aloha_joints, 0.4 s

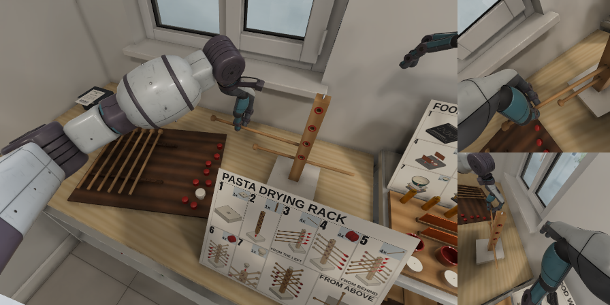R joints 109 66 -72 107 92 -68 2, 706 -294 426, 1 0 -100, 78 63 1, 119, tips 21 -44 130, 30 160 131, 5 160 132. L joints 77 39 -52 103 49 -88 39, 744 152 200, -20 3 -98, -97 16 21, 5, tips 22 -46 153, 34 -71 154, 9 -71 154. Torso joints 484. Base. Head 17 48. Camera 189 24 686, 64 19 -74, 29 -96 0
[1.344, 0.685, -0.915, 1.798, 0.862, -1.544, 0.686, 0.04, 0.022, -0.046, 0.153, 0.034, -0.071, 0.154, 0.009, -0.071, 0.154, 1.908, 1.156, -1.249, 1.864, 1.608, -1.186, 0.032, 1.00, 0.021, -0.044, 0.130, 0.030, 0.160, 0.131, 0.005, 0.160, 0.132, 0.484, 0.000, 0.000, 0.000, 0.291, 0.835]

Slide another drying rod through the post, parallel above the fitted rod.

[1.372, 0.563, -0.970, 1.818, 0.796, -1.615, 0.807, 0.00, 0.023, -0.062, 0.148, 0.033, -0.065, 0.152, 0.008, -0.064, 0.151, 1.912, 1.156, -1.247, 1.865, 1.608, -1.188, 0.033, 1.00, 0.021, -0.044, 0.130, 0.030, 0.160, 0.131, 0.005, 0.160, 0.132, 0.482, 0.000, 0.000, 0.000, 0.290, 0.835]
